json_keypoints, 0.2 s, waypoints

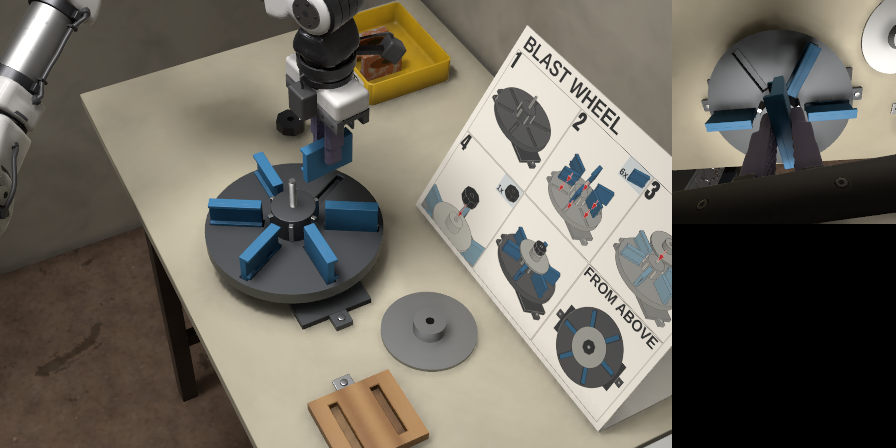R 672 -115 179, 0 0 -100, 10 -99 0, 15. Base. Camera 240 -932 1036, 32 60 -73, 88 -48 0
{"arm": {"points": [671.7, -115.9, 299.4, 670.0, -98.1, 179.5, 673.6, -132.6, 179.3]}, "base": [0.0, 0.0, 0.000]}

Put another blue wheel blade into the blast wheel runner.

{"arm": {"points": [688.7, -79.8, 269.6, 684.5, -69.7, 149.7, 691.9, -88.8, 149.6]}}
